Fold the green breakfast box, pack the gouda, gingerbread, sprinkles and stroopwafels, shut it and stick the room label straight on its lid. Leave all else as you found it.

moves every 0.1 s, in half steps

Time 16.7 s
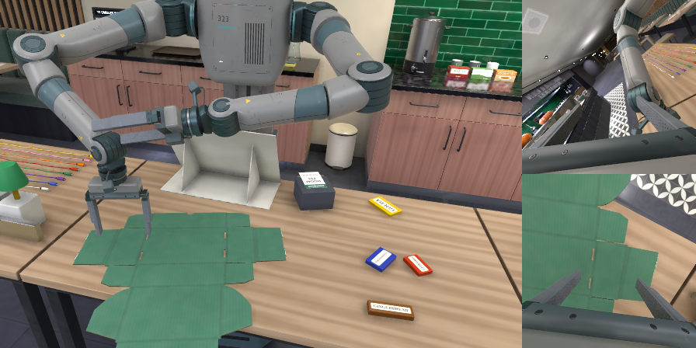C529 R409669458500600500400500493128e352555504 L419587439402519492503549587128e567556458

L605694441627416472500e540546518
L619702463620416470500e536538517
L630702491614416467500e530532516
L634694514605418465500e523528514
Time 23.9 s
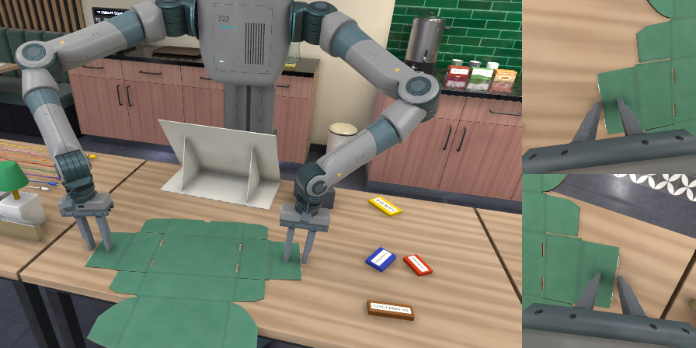C529 R391681454509600500401509505040e348562511 L533681447491600500401491505040e604566475

R503516503
hold
hold
R508508503 L495506504e493502495
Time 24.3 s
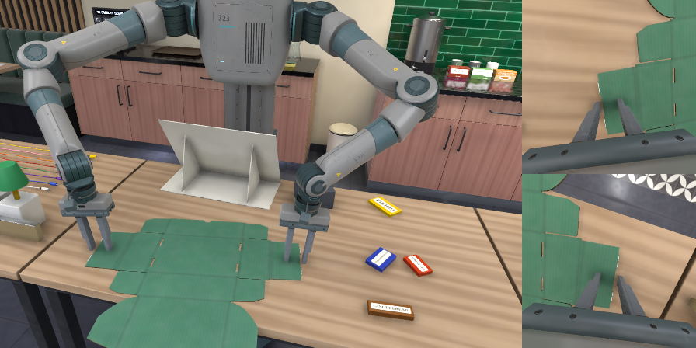C529 R391681454508600500400508505040e349562511 L533681447492600500400492505040e603567475

R514502504 L490502504e492498494
R517500504 L485500505
R521498503 L483498504
R521494503 L483492504
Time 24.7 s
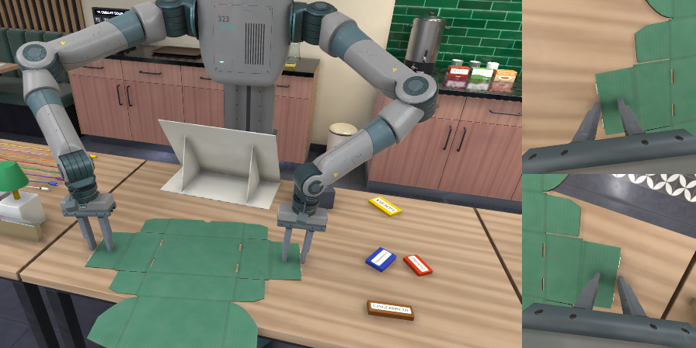C529 R393681454508600500400508505041e349562511 L531681447492600500400492505041e602566474

R520488504 L488486505
R514478504 L491476505
R515466503e498478494 L488466505
R520456501e496476495 L483456504
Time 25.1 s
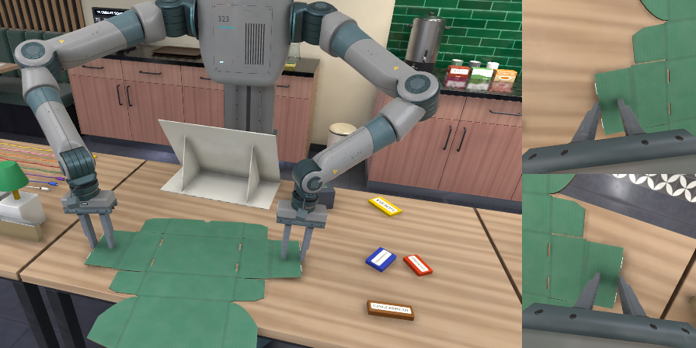C529 R394678454508600500400508505041e348561511 L531678448492600500400492505042e603565474

R527448501e496476495 L476450502
R536444498e499476493 L467444502
R544442499 L457444503
R556448497 L446446505
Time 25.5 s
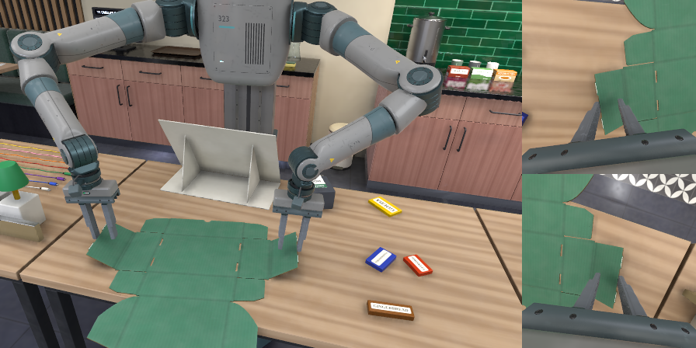C529 R397669454507600500400507505042e347556510 L527669448493600500400493505042e603561473

R564454498 L437452504
R570464498 L433464505
R570476498 L435476504
R562488499 L440488504
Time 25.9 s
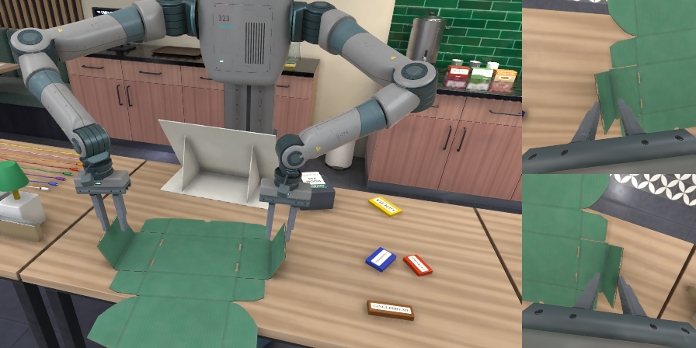C529 R406662454507600500400507505041e349553507 L518662448493600500400493505041e597558469

R554494498 L449494505e468504485
R537488500 L466486503e482492489
R522478507 L481478509
R514482538e485486513 L491482539
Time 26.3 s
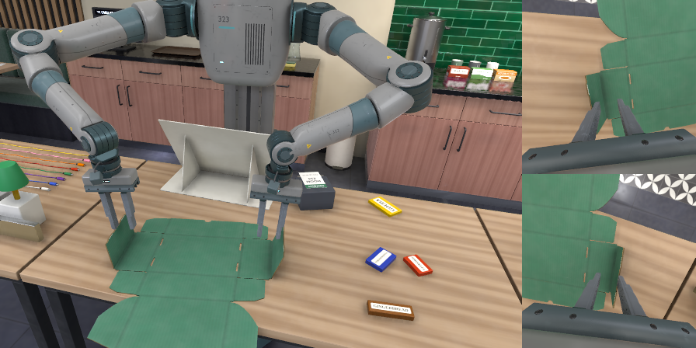C529 R412660453508600500400508505040e351553505 L513659449492600500400492505040e593557467

R516490576 L493490577
R519504608 L495504610
R522512621 L492512623
R522516621 L492516623e501534510
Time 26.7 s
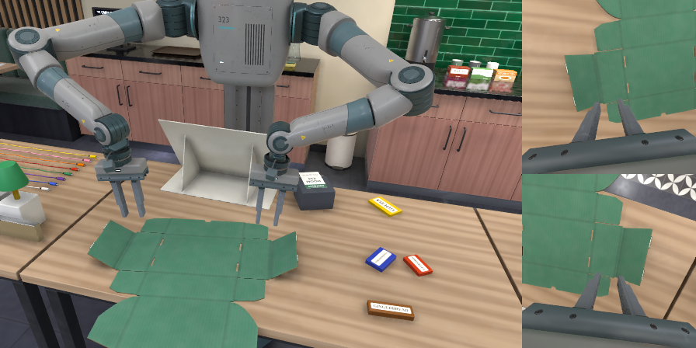C529 R415660470509600499401509505040e346553510 L511660465491600500401491505040e596559468

R522514611 L492516613
R517510581 L493512580
L497506545
hold
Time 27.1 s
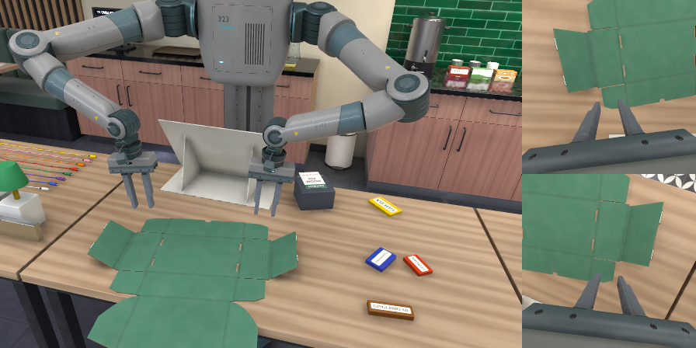C529 R417662482509600499401509505040e343556516 L510662478491600500401491505040e595564470

R502500506
hold
hold
R503530503 L501530504
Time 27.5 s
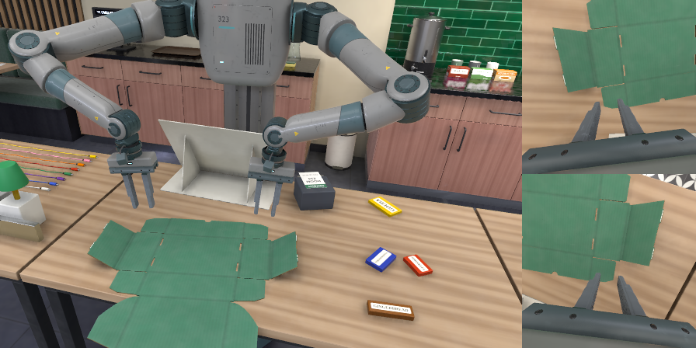C529 R417662482509600500401509505040e343556516 L510662478491600500401491505040e595564470

R503562503e518532487 L501562504
R504588505e524546485 L501590504
R504592505e527550485 L501594502
R503578503 L500578503
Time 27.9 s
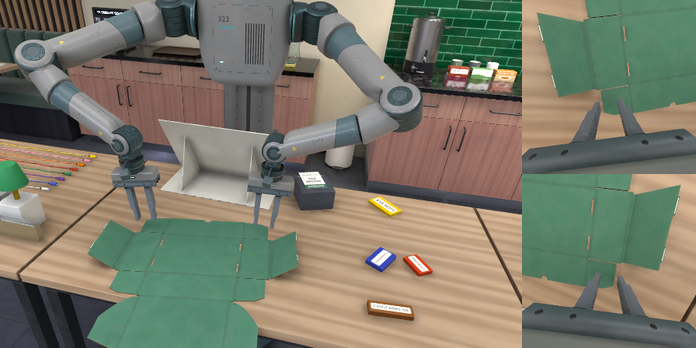C529 R417675482509600500401509505040e346562514 L510676478491600500401491505040e593572471

R503556503 L501556504
R505530503 L495530504
R510510502 L493512504
R514500501 L489500502
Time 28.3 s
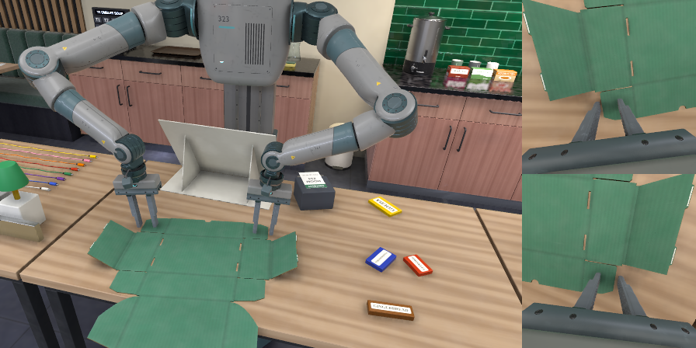C529 R418681483509600500400509505040e348566513 L510681478492600500400492505041e592576473

R517500501 L486498502
R516494500 L487494500
R511488501 L493488501
R511478501 L493478501e495484491
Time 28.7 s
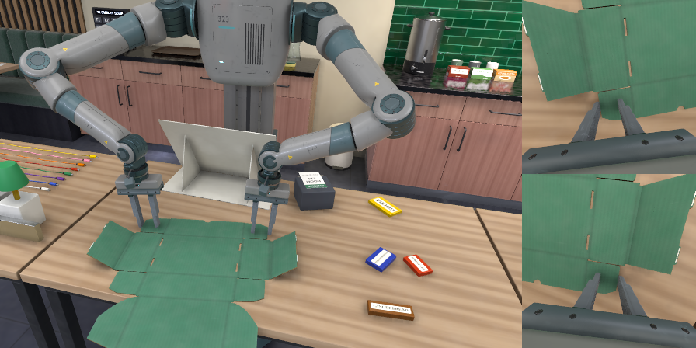C529 R419680482508600500400508505041e349567512 L508680478492600500400492505042e590576472

R514468501 L490468504
R518458500 L485458505
R524452500 L480452504
R533446501 L470446502
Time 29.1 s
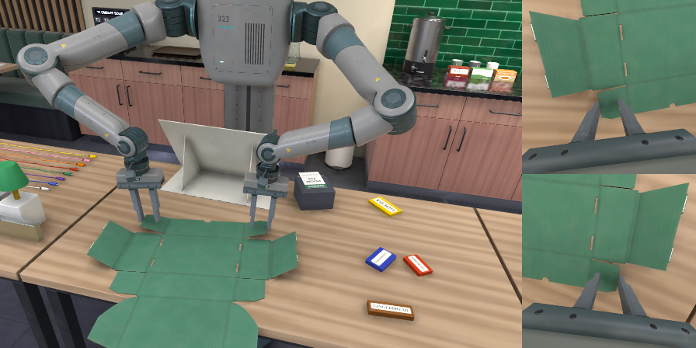C529 R420674482507600500400507505041e348564512 L507674478493600500400493505042e590573470

R543444500 L460444503
R552448500e518484472 L450448503
R560454499e524488466 L443454504
R564466498e528492462 L440464504
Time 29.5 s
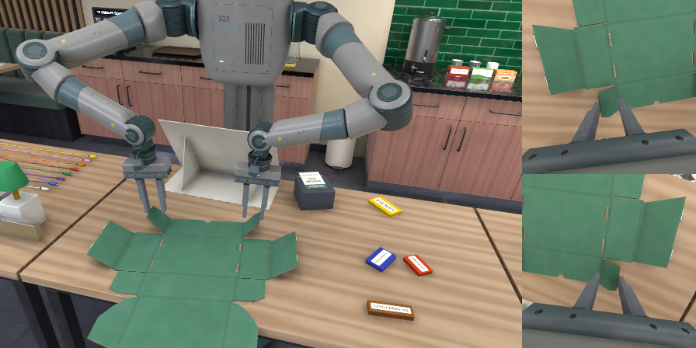C529 R427665482507600500400507505041e350561508 L500665479493600500400493505042e585569467

R562476499 L440476504
R558486500 L446486505
R551492498 L453492504
R534486500 L469486503e479494491
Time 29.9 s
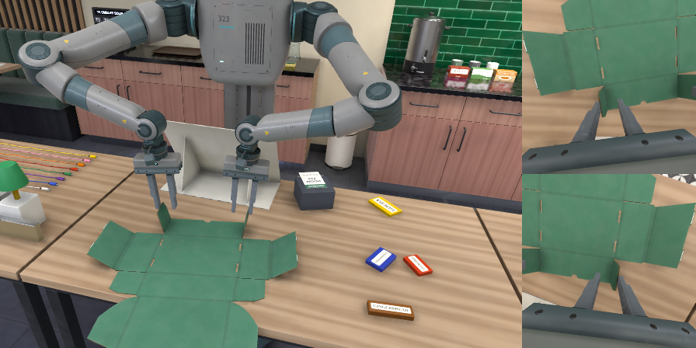C529 R435661482507600500400507505040e355560503 L492662479492600500400492505041e577569464

R511476501 L494476502e500482494
R459478504 L545478500e551474507
R409492508 L594492498e598476524
R389530512 L615530498e611498539
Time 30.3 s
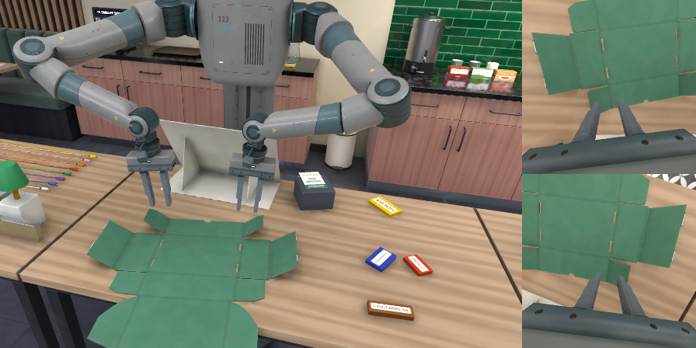C529 R428660482509600500401509505040e351558506 L499660478491600500401491505040e582566465

R400560510 L603562500e593516544
R434560507 L568560499
L536538498
hold
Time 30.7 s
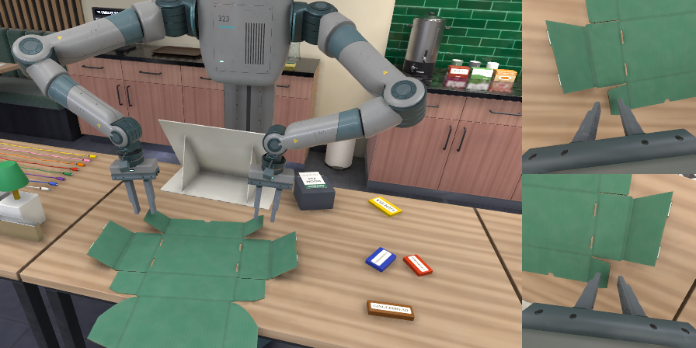C529 R417668483509600500401509505040e344559515 L510668478491600500401491505040e594568471

L504502502
hold
hold
hold
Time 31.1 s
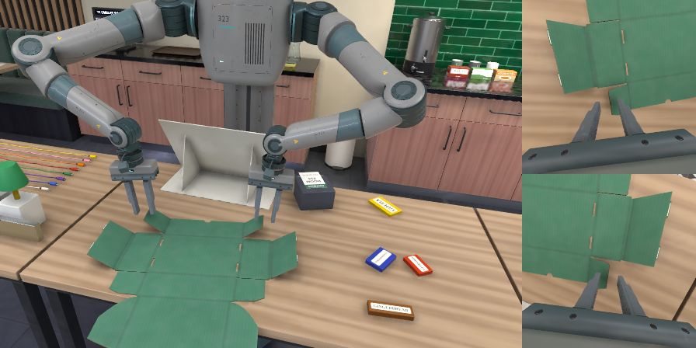C529 R417668483509600500401509505040e344559515 L510668478491600500401491505040e595568471

R516516500 L486518502
R530528498500498500500 L470530502
R550514497 L450514503
R563484496 L439482503
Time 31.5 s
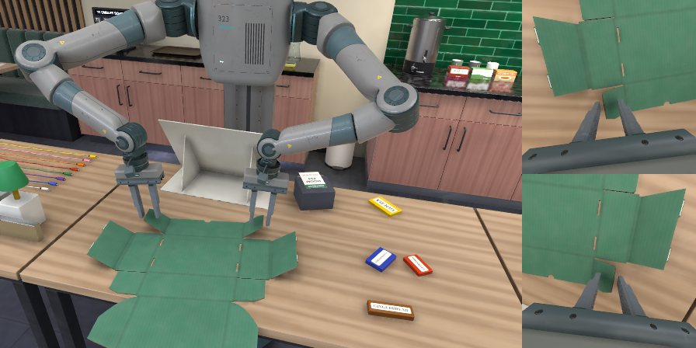C529 R422671482509600500401509504040e347562512 L505671478491600500401491505040e590571470

R568464496 L433464505
R571464499 L431464506e438494474
R575478498e543506452 L429478506500500503500e435500477
R574488497500500497500 L429488503e439504481
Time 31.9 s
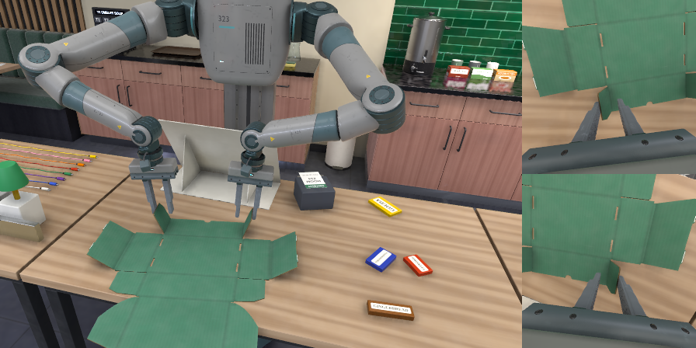C529 R433666482509600500400509504040e353563506 L494666479491600500400491505041e580571466

R571492497500500487500 L430492502500500513500e462512493
R571500499499500477500 L433500505501500523500e487522506
R564514500498500470500 L440514507501500528500e512534516
R557526501498500470500 L446526507501500531500e520542523
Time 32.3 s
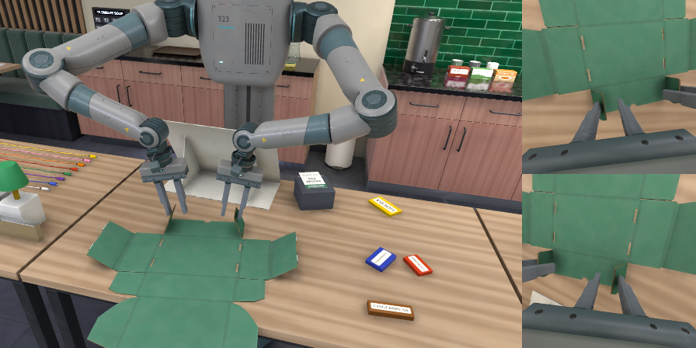C529 R444667481520598499402520504040e356565503 L483667479481598501402481505040e576574466

R544540502498500470500 L457540505501500531500e525548529
R533550501498500473500 L470550502501500528500
R520552501499500477500 L483552502501500523500
R511546501498500483500 L493546504502500517500
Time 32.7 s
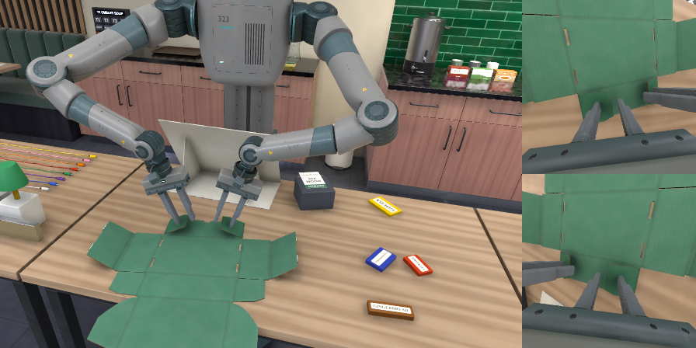C529 R449674481534594499406534504040e355571507 L478674480466594501406466505040e580581470

R504530502 L498530501
L501516502500500506500
hold
R498498501 L503498500499500498500
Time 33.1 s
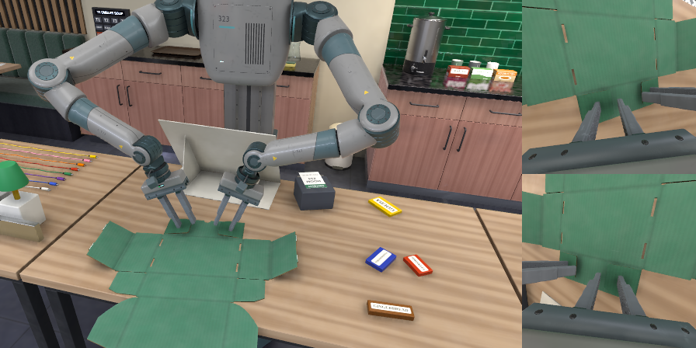C529 R449677481537593498407537503039e355573509 L478677480463593501407463505040e582584473

R491468502502500511500 L508466501499500490500
R484428503501500523500 L518428500499500477500e472442461
R467388502502500536500e506424455 L534388500498500464500e460408445
R453374498501500541500e509408450 L550374494499500459500e455390441
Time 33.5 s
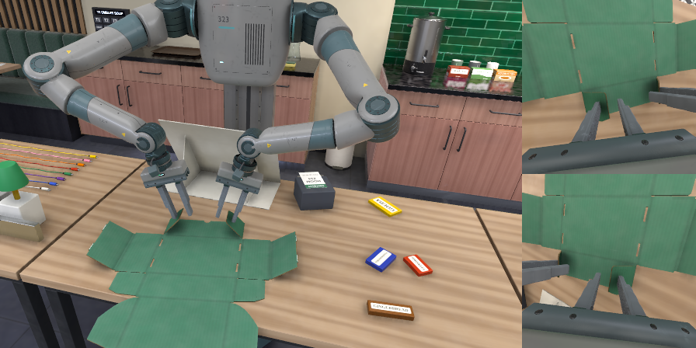C529 R446666481525597499403525504040e355568506 L481666479475597501403475505040e579577468

R439400460502500533500 L560400456498500467500e485400458
R431440417501500520500 L563440411499500480500e517418477
R428474380 L563474374
R429490363 L561490357
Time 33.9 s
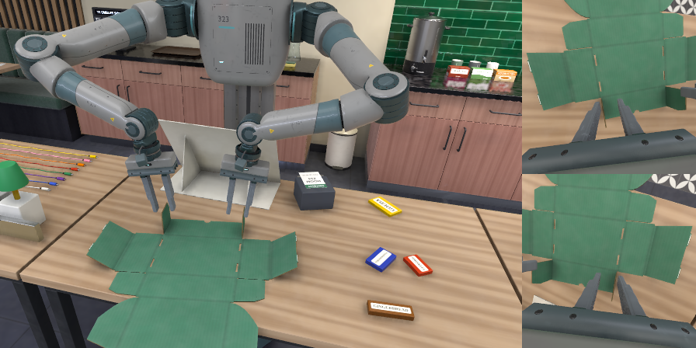C529 R435656467514599500401514504040e355556501 L491656465486599500401486505040e580563463

R432502360500500503500 L559502354
R433512362 L557512355500500497500
R433526365500500506500e541508465 L554526358499500496500e499494498
R433536365e553518457 L553536359498500494500e482504494
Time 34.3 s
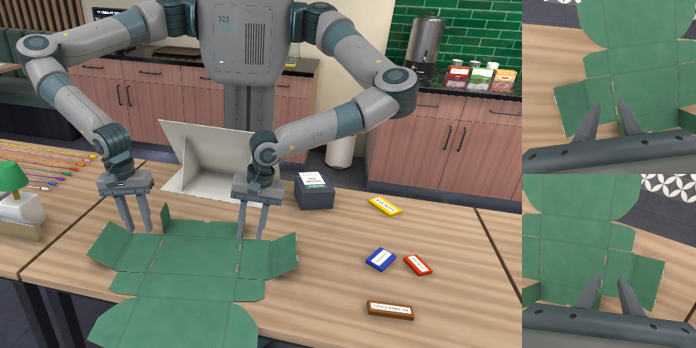C529 R424658444513599501401513504040e358555498 L500659441488599501401488505040e584560464

R438544364498500507500e566528451 L550544359498500494500e468514493
R441546371498500507500e572536451 L549546367498500494500e457522493
R458534409 L537532405
R477518452 L522516449
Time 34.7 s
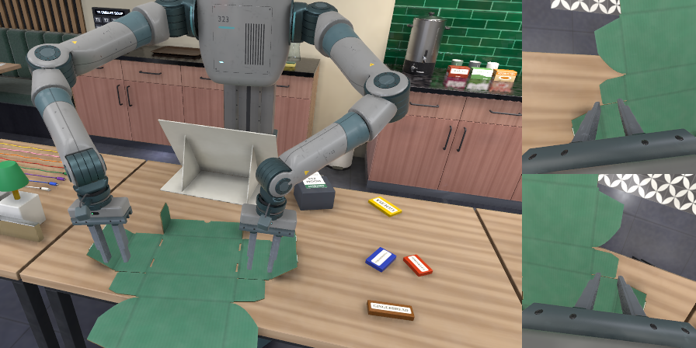C529 R415665425510599501401510504040e368559491 L507666421491600501401490505040e579562463

hold
hold
hold
hold
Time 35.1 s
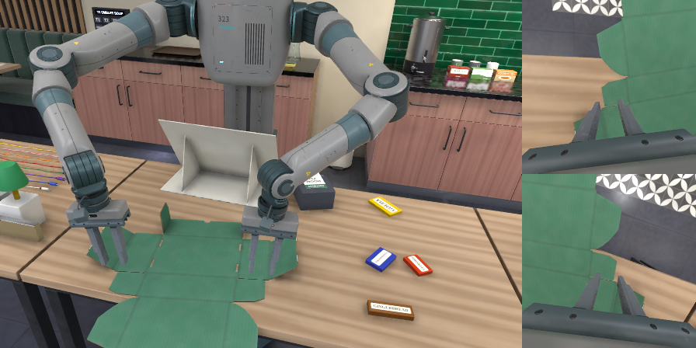C529 R414666424510600500401510504040e369560490 L508666420491600500401491505040e579562463

hold
L500500500
R500498500 L498500501
hold
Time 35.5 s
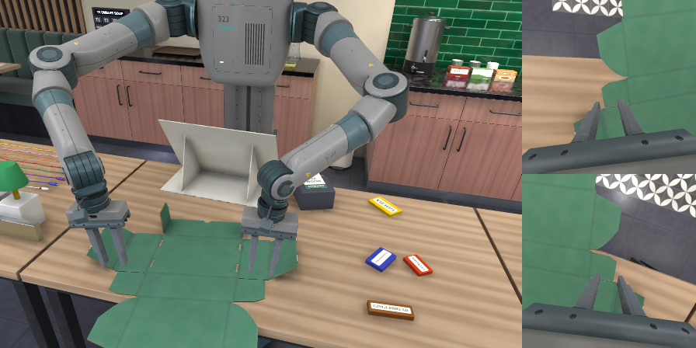C529 R414666424509600500401509504040e369560490 L508666420491600500401491505040e579562463

L498498501
hold
hold
hold
R500548500 L500546500
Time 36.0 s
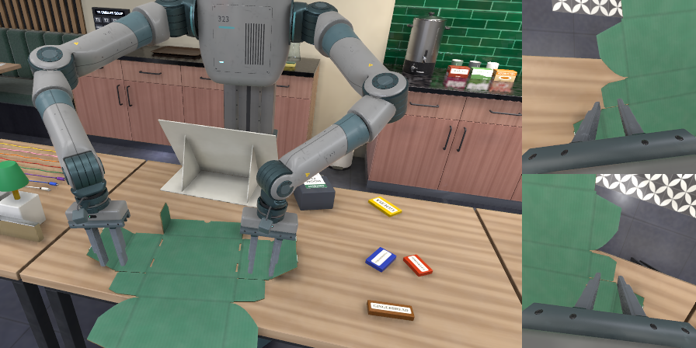C529 R414666424509600500401509504040e369560490 L508666420491600500401491505040e579563463

R502590499 L499588498
R503602500 L498602501
R506574498 L497574500
R507536499 L494536502
